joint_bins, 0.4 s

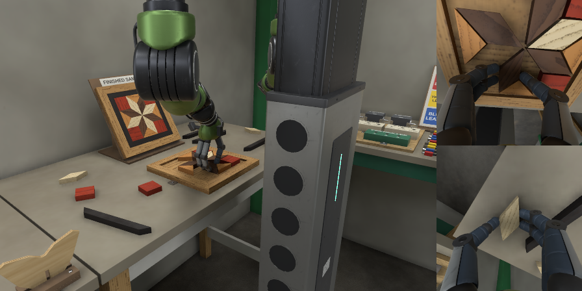R joints 54 -17 92 -42 -73 -86, 177 -469 22, 0 -1 -100, 71 70 0, 31, tips 0 -25 147, 12 24 148, -12 24 147. L joints -55 -14 92 30 -47 130, 236 -73 33, 0 0 -100, 0 -100 0, 35, tips 0 26 145, 12 -25 147, -12 -26 146. Torso joints 838. Base. Camera -352 642 426, 58 -74 -34, -79 -61 -1

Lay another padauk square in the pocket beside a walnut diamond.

127 127 130 128 127 128 34 128 130 128 128 127 128 128 127 128 145 116 156 122 114 137 80 128 128 128 128 127 128 128 128 128 128 128 128 128
